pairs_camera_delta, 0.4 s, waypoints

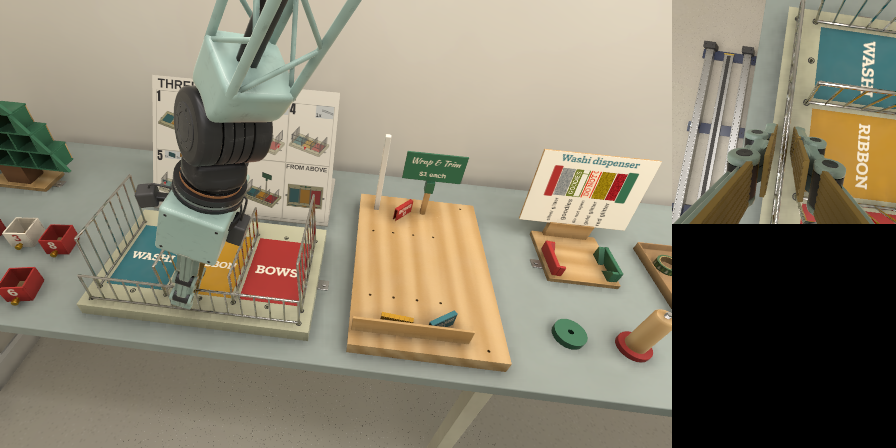R -253 112 656, -37 66 66, 11 -67 73, 18. Camera 603, 6 -73 -68

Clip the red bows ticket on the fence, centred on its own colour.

position x=+1 y=-8 z=-8 rotation rx=+0.0 ry=+0.1 rz=+0.0 grip=+1
